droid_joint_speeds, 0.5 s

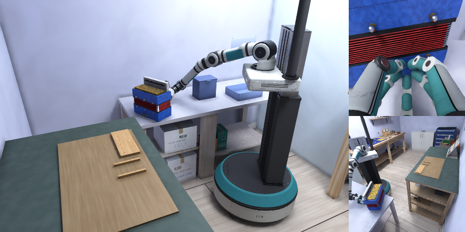R joints 33 100 36 84 74 16, 760 -172 728, 62 74 -27, 23 -49 -84, 16, tips 0 -16 147, 16 -5 147, 10 13 147, -9 13 146, -16 -5 147. Torso joints 693. Base. Camera 403 1655 1510, 11 -89 -44, -99 -12 -1

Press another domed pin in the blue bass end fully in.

[-0.05, 0.06, -0.22, -0.09, -0.25, 0.24, 0.90, 0.000, 0.000, 0.000, 0.000, 0.000, 0.000, 0.000, 0.000, 0.000, 0.000, 0.000, 0.000, 0.000, 0.000, 0.000, 0.000, 0.000, 0.000, 0.000]
